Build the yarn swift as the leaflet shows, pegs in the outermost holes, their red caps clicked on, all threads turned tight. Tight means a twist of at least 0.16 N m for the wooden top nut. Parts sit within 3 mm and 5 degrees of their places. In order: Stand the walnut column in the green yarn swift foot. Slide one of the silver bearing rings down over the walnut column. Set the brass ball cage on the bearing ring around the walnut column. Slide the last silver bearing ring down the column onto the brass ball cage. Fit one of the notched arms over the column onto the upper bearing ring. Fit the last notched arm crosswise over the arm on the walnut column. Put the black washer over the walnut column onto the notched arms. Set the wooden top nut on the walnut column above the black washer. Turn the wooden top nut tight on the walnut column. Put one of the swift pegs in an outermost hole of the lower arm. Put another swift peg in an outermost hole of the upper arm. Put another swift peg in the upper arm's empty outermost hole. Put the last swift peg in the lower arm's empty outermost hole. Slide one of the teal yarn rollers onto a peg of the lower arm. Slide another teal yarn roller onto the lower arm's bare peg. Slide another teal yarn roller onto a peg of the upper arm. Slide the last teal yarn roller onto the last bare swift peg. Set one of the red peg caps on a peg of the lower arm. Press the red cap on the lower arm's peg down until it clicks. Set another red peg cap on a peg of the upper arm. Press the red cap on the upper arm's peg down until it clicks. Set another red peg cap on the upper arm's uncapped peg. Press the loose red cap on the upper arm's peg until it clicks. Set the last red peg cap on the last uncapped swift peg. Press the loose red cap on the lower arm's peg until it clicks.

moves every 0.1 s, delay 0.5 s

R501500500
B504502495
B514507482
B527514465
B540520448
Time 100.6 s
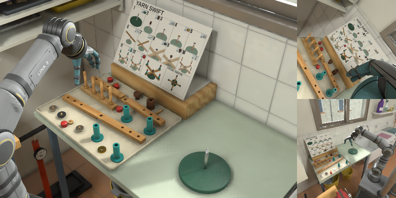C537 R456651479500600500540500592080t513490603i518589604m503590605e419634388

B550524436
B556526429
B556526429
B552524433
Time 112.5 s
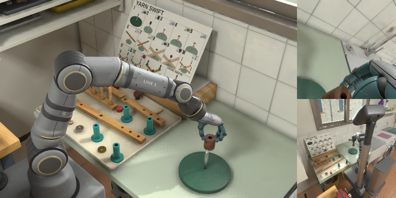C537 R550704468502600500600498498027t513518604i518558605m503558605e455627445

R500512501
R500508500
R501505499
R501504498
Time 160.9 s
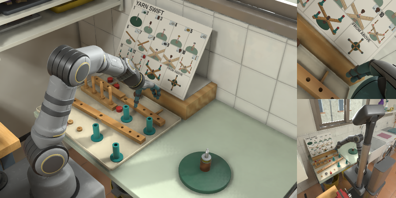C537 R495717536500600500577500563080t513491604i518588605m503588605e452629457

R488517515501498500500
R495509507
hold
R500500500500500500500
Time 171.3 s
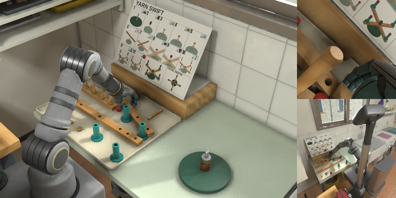C537 R479741553501600500582499558031t513517605i517561605m503560606e451642478

Rt502525492i500485495m501492496
hold
Rt502524492i499484495m501490497
hold
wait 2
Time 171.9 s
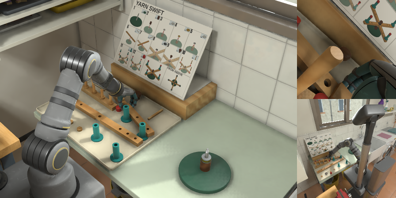C537 R479741553501600500582499558025t513520604i518558605m503557605e451642478

hold
R502496500503500502500
R503492500506500504500
R505485501507501504500
R507480502
R513473501503500502500
R521470497501499501500
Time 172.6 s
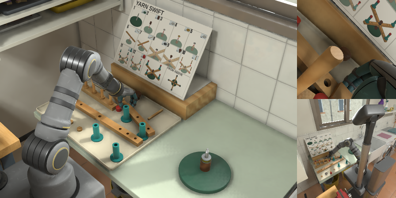C537 R479741553501600501582499558024t513520604i518557605m504557606e451642478

R536468492501496501500
R548469488500494500500
R560471484500493500500e529498472
R565474481500492500500
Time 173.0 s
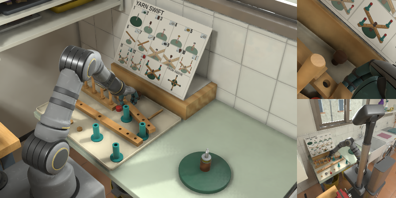C537 R480737554497600506582499557024t513520604i518557605m504557606e452639475

R568477476501492500500
R568480472501491500500
R566482467501491500500
R564483463500491500500
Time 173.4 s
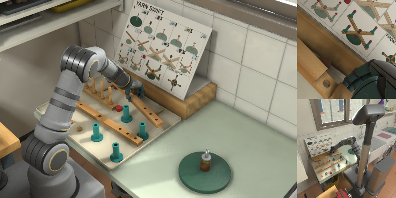C537 R491728552496600507580499560024t513520604i518557605m504557606e457637468

R561484458500491500500
R559485454500491500500e533518455
R555486449500491500500e529519453
R552486445500491500500e526520452
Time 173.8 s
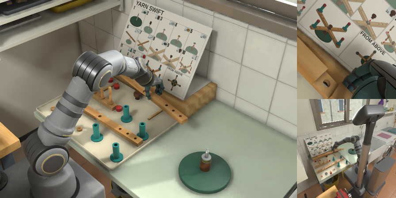C537 R511721545495600507575499567024t513520604i518557605m504557606e468639458

R548487442501492500500e520520453
R544488439501492500500t503524492e516520454
R539489437500492500500
R535490434500491500500
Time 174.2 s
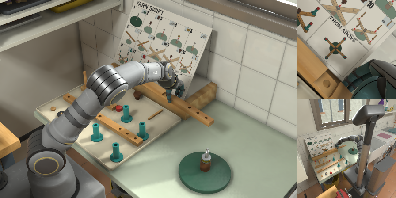C537 R529716533495600506568499573024t513520604i518557605m504557606e478644445

R530490432500491500500
R525492430500491500500
R520493428500491500500
R515494427500491500500
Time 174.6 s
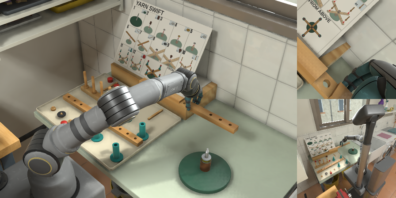C537 R544713516494600506561499579024t513520604i518557605m504557606e484650431

R509497429500492500500
R505499433500493500500e491513464
R501503445500495500500
R499505458
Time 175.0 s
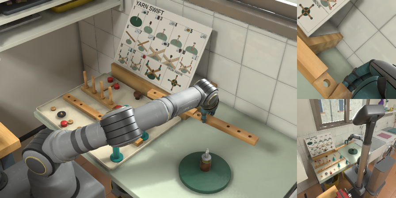C537 R554710495494600505554499584024t514520604i517557605m504556606e484654419

R499504474
hold
hold
hold
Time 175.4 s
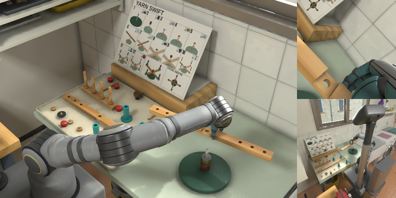C537 R557709473494600505546499589024t514520604i517557605m504556606e482658407

hold
hold
hold
R499500501
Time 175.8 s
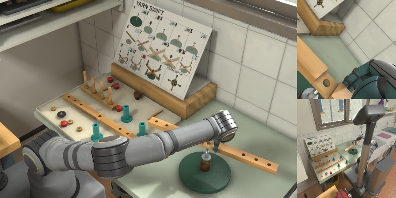C537 R557711465494600505545499589024t514520604i517557605m504556606e481659404

hold
hold
R500499501
R500499501
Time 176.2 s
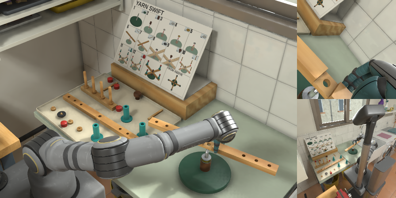C537 R557711465494600505545499589024t514520604i517557605m504556606e481659404

hold
hold
R499503501
R498506501
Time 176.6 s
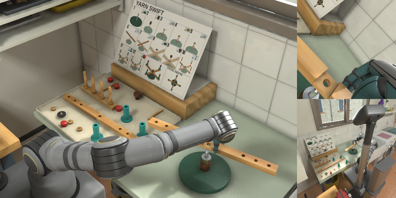C537 R556711465494600505545499589024t514520604i517557605m504556606e480659404

R498510501
R499512500
R499513500
R499513499
R499510500
R500507501
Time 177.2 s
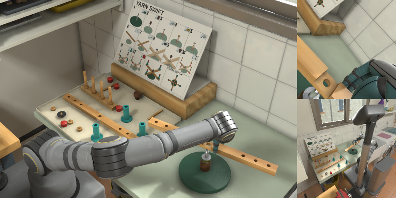C537 R556712465494600505545499589024t514520604i517557605m504556606e480659403

R501505502
R501504502
R501507501
R500510500
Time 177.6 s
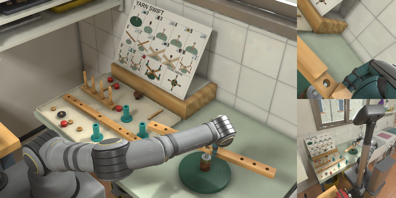C537 R556716465494600505545499589024t514520604i517557605m504556606e481661403

R499514500
R499515501
R499511501
hold
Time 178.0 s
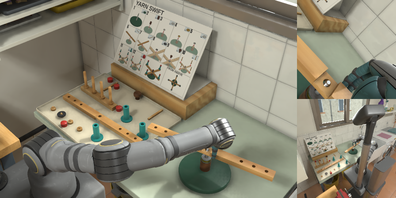C537 R556718465494600505545499589024t514520604i517557605m504556606e481661403

R500502500
hold
hold
Rt501513497i500492498m500495498
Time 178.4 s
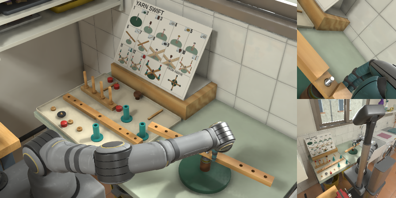C537 R556722465493600505545499589024t513520604i517557605m504556606e482663403

Rt499500500i500499500m500499500
Rt500499500i500501500m500501500
Rt500499500i500502500m500502500
R500500500t500499500i500502500m500503500
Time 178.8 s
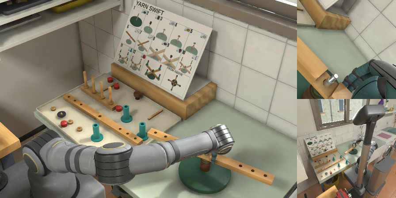C537 R556723465493600505545499589024t514520604i517557605m504556606e482663402

Rt500498500i500503500m500503500
Rt500494500i500506500m500507500
Rt500496500
Ri500503500
Ri500501500
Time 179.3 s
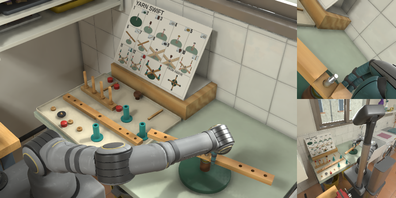C537 R556723465493600505545499589029t513517605i518559605m504559606e482663402

R500496501
R500489501
R500477501
R500466500
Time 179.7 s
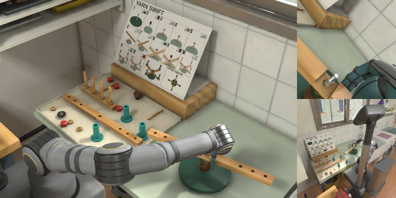C537 R556723465493600505545499589039t513513605i518565605m504565606e482663402

R498462511t500499500i500502500m500501500
R495466530500501500500
R490475550e504484522
R485485564500503500500e505484527
R479492570500504499500e503482529
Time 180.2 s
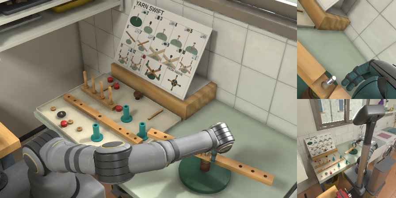C537 R556719465494600505545499589040t513513605i518565605m504566606e481661403

R474496572499504499500e501480532
R469498571499504499500
R464499568499504499500
R459501565500504499500
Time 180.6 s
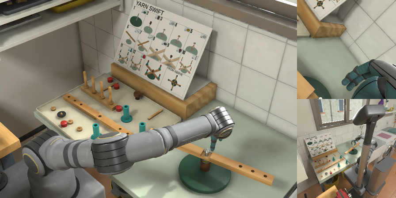C537 R554709474494600505545499589042t513512605i518567605m504566606e481656408

R454502562500504498500
R449503558500504499500
R446504554499505499500
R442505549499505499500
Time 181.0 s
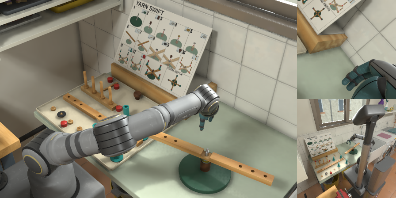C537 R546708495494600504549500587042t513512605i518567605m504567606e481649419

R439506545499505499500e471475537
R436507540499504499500
R433508536500504499500
R431509530500504499500
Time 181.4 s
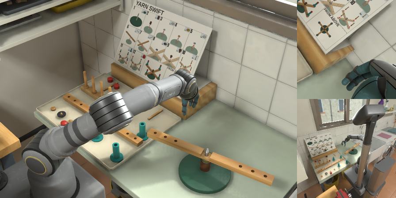C537 R532709514496600503553499585042t513512605i518567605m504567606e476641430

R429510525500504499500
R428512519499505499500
R427514513499505499500
R427517508499505499500
